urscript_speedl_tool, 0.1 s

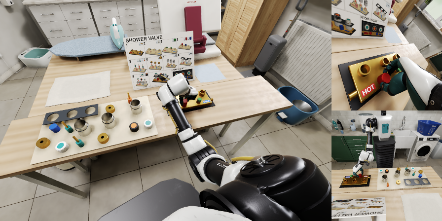R 114 570 528, -1 100 0, 63 1 77, 25, tips 16 26 124, 24 66 125, 6 66 125, -10 42 56, -22 42 51. Base. Camera 630, 2 78 63, 100 -2 0

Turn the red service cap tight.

speedl(in_tool([0.000, 0.000, 0.000, -0.02, 0.02, 1.90]), a=5)
rq_move(230)
set_thumb([0.000, 0.000, 0.000])
set_index([0.000, 0.000, 0.000])
set_middle([0.000, 0.000, 0.000])
set_ring([0.000, 0.000, 0.000])
set_little([0.000, 0.000, 0.000])
set_base([0.000, 0.000, 0.00])
